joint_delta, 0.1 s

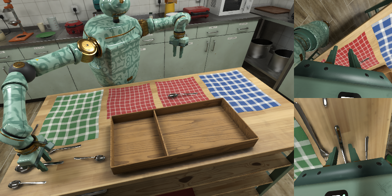R joints 61 97 -68 72 127 -87 -47, 339 -698 12, 1 1 -100, 73 -69 0, 33. L joints 110 52 -81 122 145 -123 23, 430 209 160, 0 -1 -100, 100 -3 0, 34. Torso joints 226. Base. Camera 896 -669 606, -51 58 -63, 78 62 -6

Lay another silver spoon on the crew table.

R500502500502501500501467 B500500500
